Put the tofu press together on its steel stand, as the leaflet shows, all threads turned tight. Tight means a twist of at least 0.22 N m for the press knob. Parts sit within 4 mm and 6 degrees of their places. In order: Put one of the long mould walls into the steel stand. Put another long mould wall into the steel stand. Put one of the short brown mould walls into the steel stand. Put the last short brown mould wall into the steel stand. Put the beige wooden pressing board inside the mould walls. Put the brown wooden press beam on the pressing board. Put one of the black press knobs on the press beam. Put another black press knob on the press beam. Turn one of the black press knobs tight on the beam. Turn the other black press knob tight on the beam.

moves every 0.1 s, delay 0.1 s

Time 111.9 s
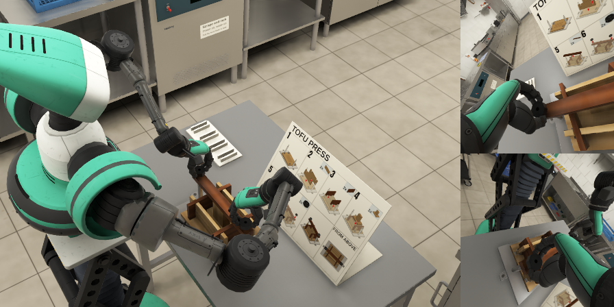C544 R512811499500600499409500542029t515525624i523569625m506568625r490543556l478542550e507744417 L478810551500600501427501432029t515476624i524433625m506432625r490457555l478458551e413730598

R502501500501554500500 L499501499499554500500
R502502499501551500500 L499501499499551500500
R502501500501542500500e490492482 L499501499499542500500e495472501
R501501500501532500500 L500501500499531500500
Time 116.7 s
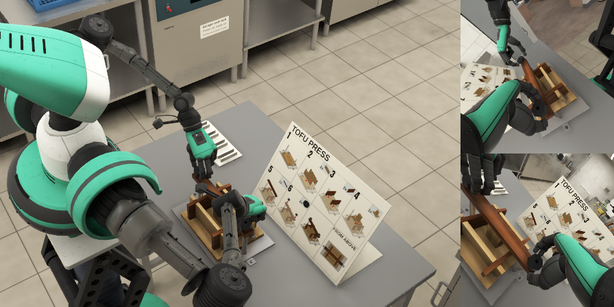C544 R512810498500600499554501584045t515517624i524576625m506577625r490541564l479539559e497737396 L478810551500600501442499581045t515483625i524423625m507424625r490460565l479461559e400722604

R500499500501481500500r500499501 L500501500500481500500
R501498500500481500500r500499501 L499499500500481500500e505480497
R500502499500479501500 L498500499499479501500e492506503
R501500500500475500500e502498501 L499499498499475500500e477532509
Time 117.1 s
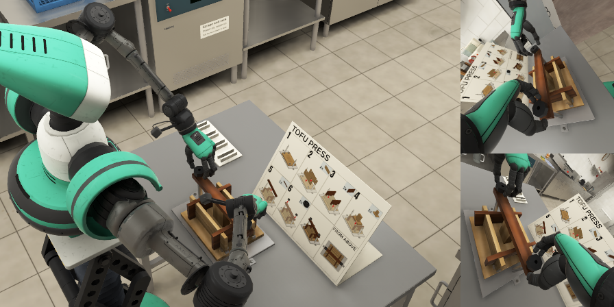C544 R512810498499600499527501596045t515517624i524577625m506577625r490540565l479539559e498733395 L477810551500600501421499561045t515483625i524424625m507424625r490460566l479461560e402712602

R500501500500472500500 L500501501500471500500
R499499501500470500500 L501499503501470499500
R500500500500466500500 L501500502501465500500
R501500499500459500500 L502499500501458500500
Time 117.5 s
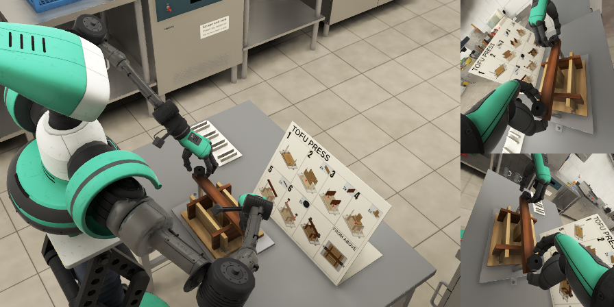C544 R512810498499600499488501599045t515517624i524577625m506577625r490540566l479539559e499733398 L477810551500600500403500526045t515483625i524424625m507424625r490460566l479461560e394725605

R501499500501452500500 L502499499501452499500
R500499501501448500500e518511535 L501500499501448499500e529526488
R500500501500446500500 L501500500500446500500
R500500500499444500500 L501500500500445500500e543522478
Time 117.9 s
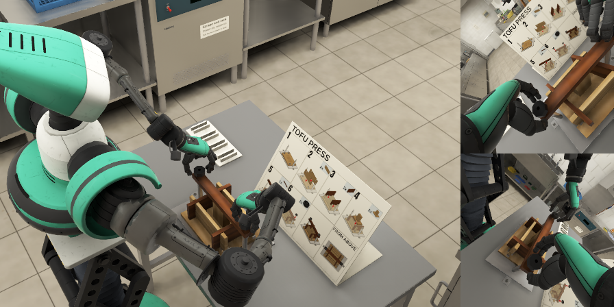C544 R512810498500600500429500570045t515517624i524577625m506577625r490540566l479539559e505738409 L477810551500600500409500459045t515483625i524424625m507424625r490460566l479461560e399737602

R500499500499444500500 L500500500501445501500e543520474
R500500500499445500500 L500500499501445501500
R500500500499449499500e509498542 L499501498501450501500e533516473
R500500500499460499500 L499500498501461502500e529501480
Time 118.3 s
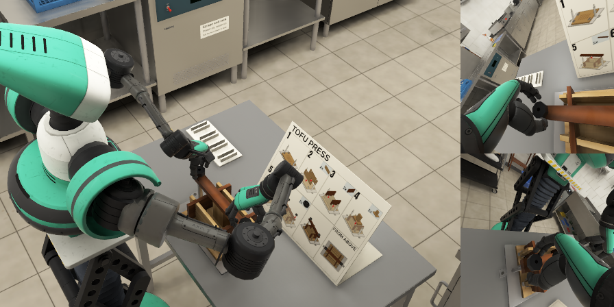C544 R512810498499600501400499497045t515517624i524577625m506577625r490540566l479539559e511741428 L478810551501600500466500406045t515483625i524424625m507424625r490460566l479461560e415747592

R500499500499473499500 L500499499500474501500e521493488
R500500500499487500500 L500499499500487501500
hold
L500500500
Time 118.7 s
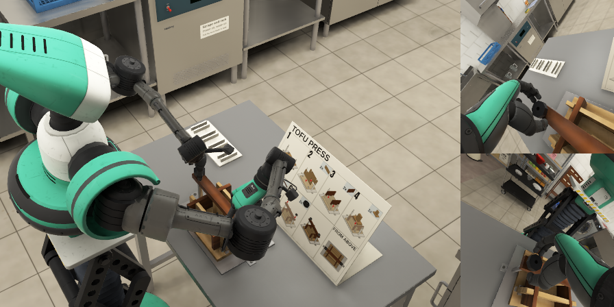C544 R512810498499600500410499456045t515517624i524577625m506577625r490540566l479539559e513740437 L478810551501600501508500400045t515483625i524424625m507424625r490460566l479461560e424747586

hold
hold
R500500500500501499500t500502500i500499500m500498500 L500500500500501500500t500498500i500501500m500501500e501495501
R500500500500502500500t500505500i500496500m500495500 L500500500500502500500t500495500i500505500m500505500e502492502
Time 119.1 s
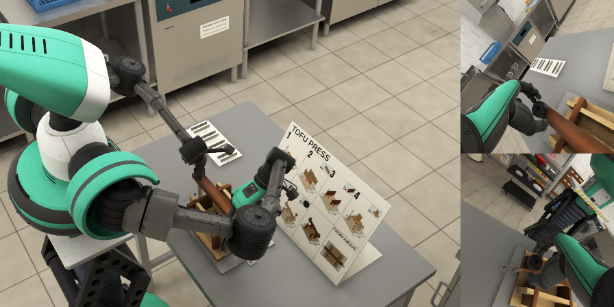C544 R512810498499600500410499456045t515517624i524577625m506577625r490540566l479539559e513740437 L478810551500600501508501400045t515483625i524424625m507424625r490460566l479461560e424747586

R499500499500502500500 L499500500500503500500t500495500e502491502
R499501499500503500500t500504500i500496500m500495500 L499501500500503500500t500495500i500505500m500505500e502492502
R500500500500505500500t500504500i500496500m500495500 L500499500500504500500t500495500i500505500m500505500
R500500500500507500500t500504500i500496500m500495500 L499499500500507500500t500496500i500505500m500505500
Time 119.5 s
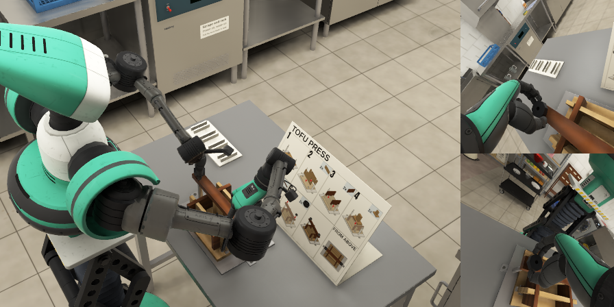C544 R512810498499600500408499460035t515522624i524572625m506571625r490540566l479539559e512740436 L478810551500600501503501400034t515478625i524429625m507429625r490460566l479461560e425743586

R500499500500513500500t500504500i500496500m501500500 L500499500500514500500t500499500i500501500m500501500
R500500500501522500500i499499500m500497499 L500500499500522500500t500492498i499503499m500503499r500500499l500500499
R500500500501536500500t502510498i499496499m500493498r500500498l500500499 L500500499500535500500t500484496i499507498m499506497r500500497l501500497e485482517
R500500499500548500500t503517495i499492498m499489496r500500497l500500497 L499500500499547500500t500486496i499506498
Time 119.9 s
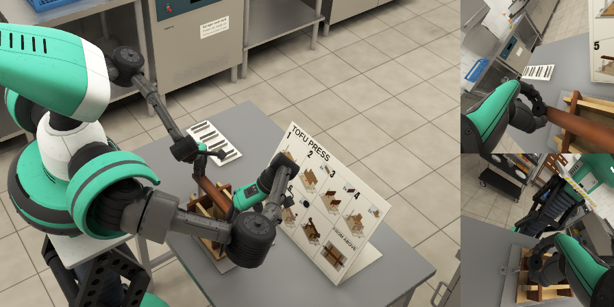C544 R512810498499600500401499484032t514524625i524570625m506571626r490540566l479539559e512741432 L478810551500600501478501403031t516476624i524430625m507430625r490460566l479461559e423740589

R500500499500554500500t504519495i499491498e490493455 L499499501499553500500t499486497i499506499m500506498r500500497l501499497
R499499499500555500500t504519495i499489498m500489497r500500497l501500497 L499499501500555500500t499485496i499507499m500507498r500500497l501500497
R499499499500555500500m500489497r500500497 L499499501500555499500t499483495i499508498r500500497
R499499499500554500500l501501498 L499499501499554499500t499482495m500508498r500500497l500500498
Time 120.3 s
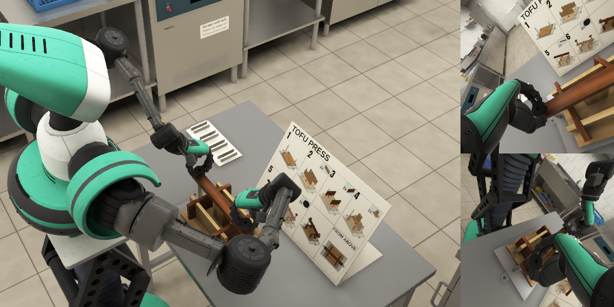C544 R512811498500600499419500558029t514525624i524569625m506569625r490540562l479539556e508739415 L478810551500600501416500446029t517475624i523431625m506431625r490460562l480461555e410731599

R499499499501550500500r500500497l500500498 L499499501499550500500m500508497r500500497l500500498e471476511
R499500499501547500500 L499500501500547500500t498483495
R499499499501537500500t504520494r500501497l500500498 L500499501500537500500i499509498m500509497r500499498l500499498
R499499499501523500500 L500499501499523500500e502479499
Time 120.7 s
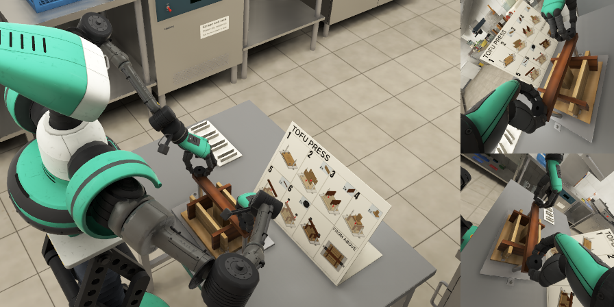C544 R512811498499600499477500597028t514525624i524569626m506569626r490540559l479539554e501734400 L477810551500600501401500515029t516474624i523431625m506430625r491460559l479461553e399721604

R499499499500513500500 L500499501499513500500
R499499500500510500500t503519495i498490497r499501499l500501499 L500499501499510500500r499499499l500499499
R499499500500510500500 L500499501500509500500t498489497i500506499m500506498
R499499500500510500500 L500499501500509500500t498488497r499499499
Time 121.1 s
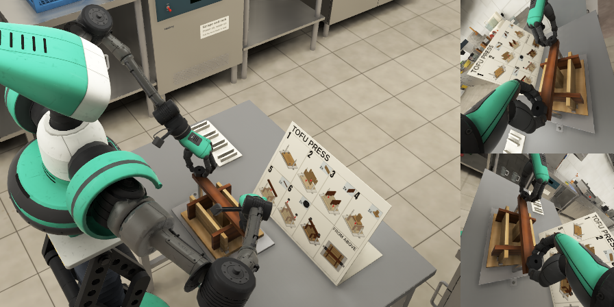C544 R512811498499600500498500600028t515525624i524569625m506569626r490541557l479540552e499733397 L477810551500600500407500536029t516474624i524431625m506430625r490459557l479459551e400714603

R499499500500510500500r500501499l500501499 L500499500500510500500t498486496i499507498m500508497r500499499l500499500
R499499500500510499500t503516496i499491498m500491497 L500499500500510500500t498484495i499508498m500509497
R499499500499510500500t503514496i499492498m500492497r500502499 L500499500500510500500t499483495r500498499
R499499500499510500500t504514497i499493499m500493498 L500500501500510501500t499485496m500508498e519477487
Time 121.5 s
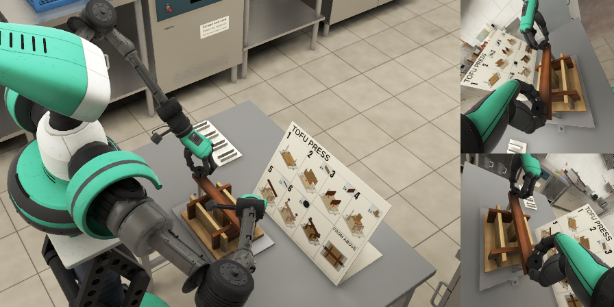C544 R512811498499600500513500599029t514525624i524569625m506569626r490542556l478542551e498733396 L477810551500600500413500549029t515475624i524431625m506430625r490458556l478458551e404708601

R499499500500509500500i499492498m500492497 L499499501500510501500t499489497i499505499m500506498e512485491
R499499500500510500500t504517496 L500499502501509500500t499487497i499506499m500507498e504496497
R499499500500510500500t503519495i498490498m500490497 L500499501500510500500t499485496i499507498m500508497e498503502
R499499500500510500500t503520494i498489497m500490496 L500499500500510500500t498483495i498509498m500509497
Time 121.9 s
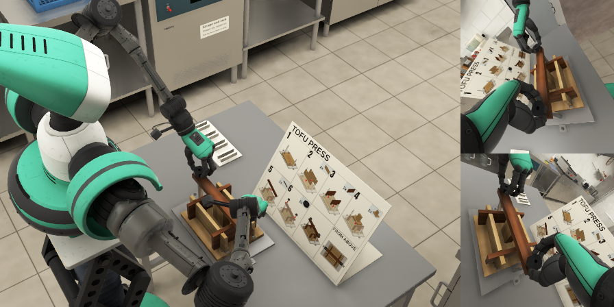C544 R512811498499600500527500596029t515525624i524569625m506569626r490543556l478542551e498733396 L478810551500600501420500561029t516475624i524431625m506430625r490457556l478458551e409702598

R499499500500510500500 L500499500499511500500e486524511
R499499500500510500500 L500499500499511500500t498481495i499510498m500510497
R499499501500511500500 L500499500500511500500
R499499501500511500500 L500499500500510500500
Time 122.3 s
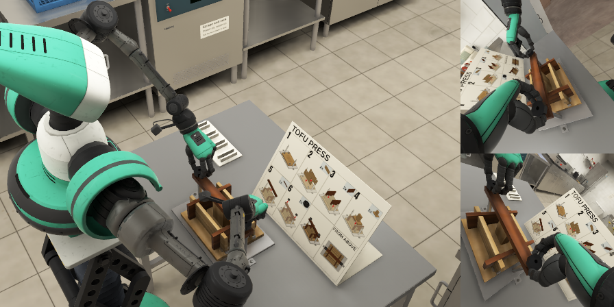C544 R512811498499600500541500591028t515525624i524569625m506569625r490543556l478542551e497734395 L478810551500600500431500572029t516475624i524432625m506431625r490457556l478458551e405710601

R499499500500510500500 L500499500500510500500
R499499500500510500500 L500499501500511500500
R499499501499510500500 L500499501500511500500
R499499501499513500500t503516496i499491498m499491497 L500499501499513500500
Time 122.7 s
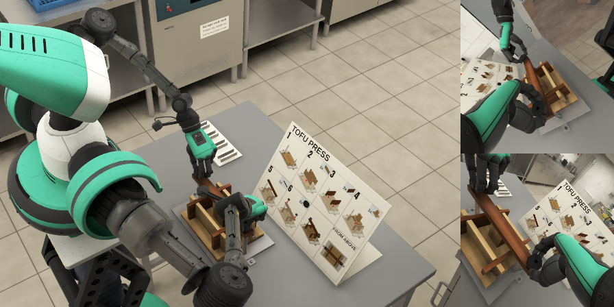C544 R512811498499600500553500585028t515525624i524569625m506569625r490543556l478542551e498735396 L477810551500600501441499581029t515475624i525432625m507431625r490457556l478458551e403716603

R499499501500528500500t504518495i499490498 L501499501500528500500
R499499501500545500500t504520495m500490497e511520523 L501499501500545500500e521521491
R500499501500553500500i498489497 L501499501499554500500
R500499502499555500500t504519495 L501499500499555500500e541512480
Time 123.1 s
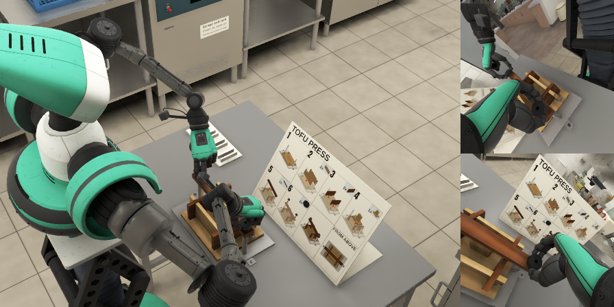C544 R512811498499600500588501548029t515525624i524569626m506569626r490543556l478542551e500740401 L477810551500600501488499599028t515475624i525432625m507431625r490457556l478458551e406724601

R500499502499555500500 L501499500500555500500
R500499501499553500500 L501499500500554500500e542504473
R500499501499544500500 L501498499500544501500
R500499501499531500500 L501498499500531501500
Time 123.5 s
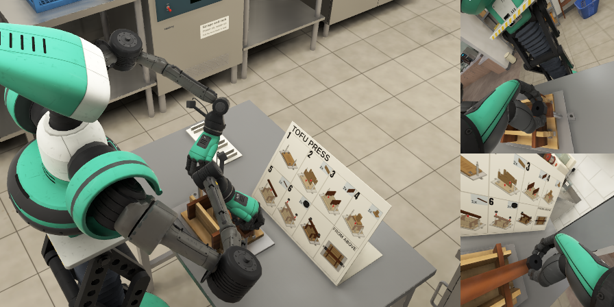C544 R512811498499600501596501473029t515525624i524569625m506568626r490543556l478542551e503754419 L478810551501600500561499579029t515475624i525432625m507430625r490457556l478458551e422728592

R500499501499517500500 L501498499500517500500
hold
hold
R500499501500498500500t503515496i499493498m500493498 L500499499501499501500t500486496i498507498m500508497
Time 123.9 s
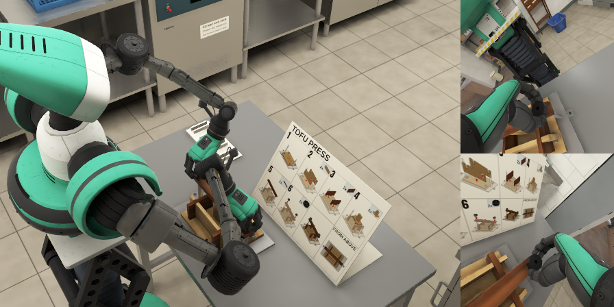C544 R512811498500600500588500453029t515525624i524569625m506568626r490543556l478542551e503759426 L478810551501600500576499565029t515475624i525432625m507430625r490457556l478458551e428728588

R500499501500497500500t501505499i500498499m500498499 L501499499501498501500t500495499i499502499m500503499
R500499501500495500500t500499500i500501500m500501500 L501499499500496500500t500501500i500499500m500499500
R500499501500493500500t500499500i500501500m500501500 L500499499500492500500t500501500i500499500m500499500
R501499501500486500500t500498500i500501500m500501500e504490490 L500499499500486500500t499502500i500499500m500498500e492498507
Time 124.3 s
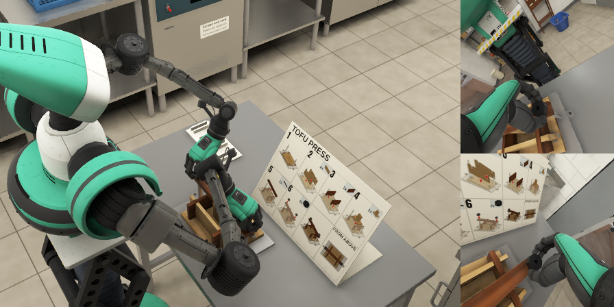C544 R512811498500600500590500457032t515523625i524571625m506570626r490543556l478542551e503758426 L478810551500600500573499568032t516476624i525430625m507429625r490457556l478458551e428729588

R501500500500477501500t500498500i500502500m500502500 L500499500500478500500t500502500i500498500m500498500
R500500500500464501500t500494500i500505500m500506500r500499501l500499501 L500499500500464500500t500505500i500494500m500495500r500501501l500501501
R499500499500452500500t500494500i500505500m500507499r500499502 L499500500500452500500t500506500i499494500m499495500r500501502l500500503e464496524
R498499499500446500500m500504499r500498506l501498505 L498500500500446500500i499496500m499497500r500502506l501502505
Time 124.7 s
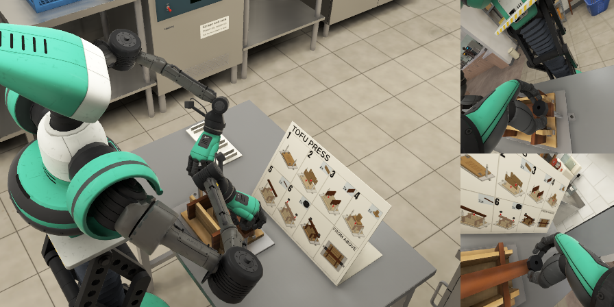C544 R512811498499600500600501498040t514519625i524574625m506574626r490543556l478541551e504753418 L478810551500600501539499592040t515480624i525426625m507425625r490457556l478459552e421728593

R498499498500445500500t501499500r500499504l501499504 L498499500500445500500t500502500r500501504l500501503e459488521
R499499498501447500500r500497504 L498499500500447500500r500503504l501502505
R500500498501450500500r500499505l501499503 L499500500500450500500r500502504e473477511
R501501499501463500500 L499501500500463499500l501501503
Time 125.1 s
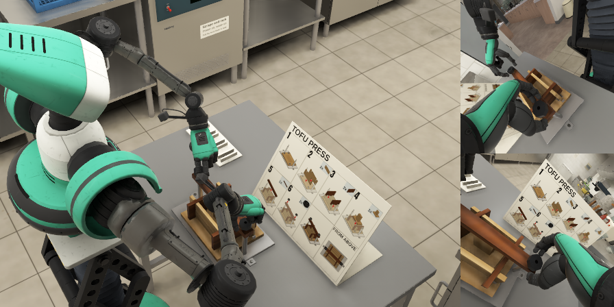C544 R511810498499600499572501569045t515517625i524576625m506577625r490540562l479540556e500739400 L478810551500600501463499593045t515483624i524423625m506423625r490460562l478461557e406723602

R502500500501478500500l500499502e498488493 L500499499499478499500
R502500500501487501500l500500502 L500500500499487500500r500499501l500500501
R501499500501490501500r500500501 L500500500500490500500r500499501
R500500499500490500500 L499500500501490500500r500499501
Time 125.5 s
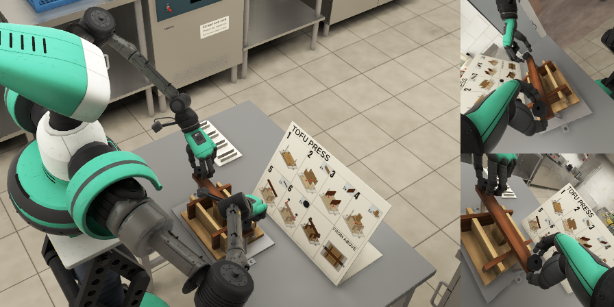C544 R512811498499600500546500589044t515517625i524576625m506577625r490540565l479539559e498734396 L478810551500600500435500576045t515483624i524423625m506423625r490460565l479461559e402716603

R500500499500490500500 L499500499501490500500
R500500500500490500500 L500500500500489500500r500500501
R500500500500490500500 L501500501500489500500e515475489
R500500500500489500500 L500500501500490500500e514478489
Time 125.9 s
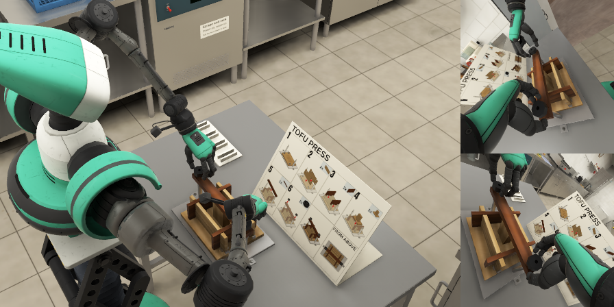C544 R512811498500600500532500595044t515517625i524576625m506577625r490540566l479539559e498733396 L478810551501600501424500565045t515483624i524423625m506423625r490460566l479461560e406708600

R500500499500489500500 L498500500500490501500e504490496
R500499500500487500500 L499499497500487501500e484517511
R500500500500480500500 L500500498500479500500
R499500501500474500500 L501499502500473499500
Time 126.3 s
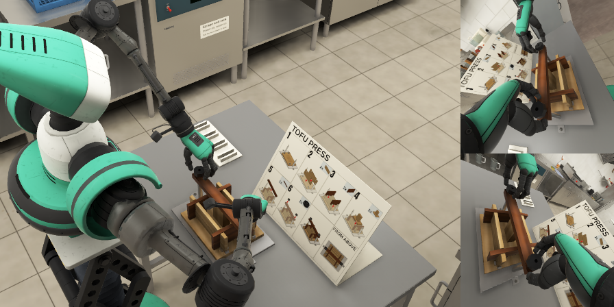C544 R512811498499600500514500599044t515517625i524576625m506577625r490540566l479539559e498732396 L477810550499600500414499550045t515483624i524423625m506423625r490460566l479461560e406706600

R500499501500472500500 L500499504501471499500e478537508
R501499500500467500500 L501499502501467500500
R501500499500460500500 L502499499500460500500
R501500499500453500500 L501499499500453499500e513528494
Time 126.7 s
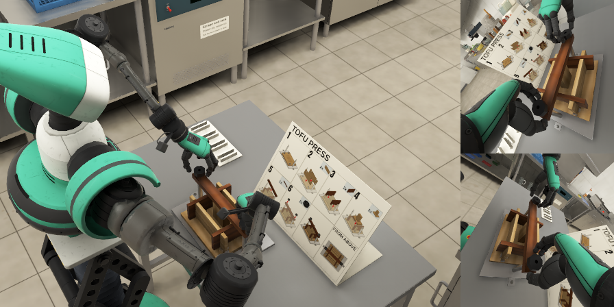C544 R512811498500600499476501597044t515517625i524576625m506577625r490540566l479539559e501733399 L477810551499600501401499514045t515483624i524423625m506423625r490460566l479461560e396723604

R500500500500448500500 L501500499501449499500
R500499501500446500500e518509542 L501500499501447500500e539524483
R500500501500445501500 L500501499500445500500e542523479
R501500501500445500500 L500501499500445500500e542520475
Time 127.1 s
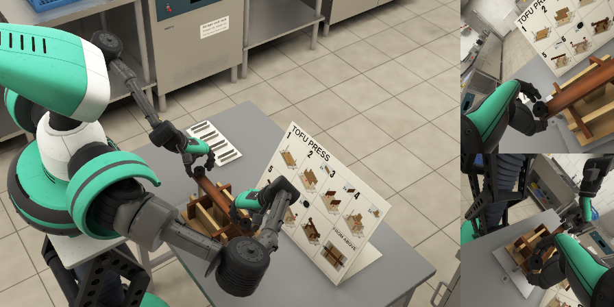C544 R512811498500600500412500547044t515517625i524576625m506577625r490540566l479539559e507737413 L478810551501600500423501436045t515483624i524423625m506423625r490460566l479461560e406735600

R500500501500445500500 L500500499501445501500
R500500500499448499500e509498543 L500500498501449502500e530523473
R500500500499459499500 L499501497500460501500e523513479
R500499500499472499500 L499500498500473501500e517502486
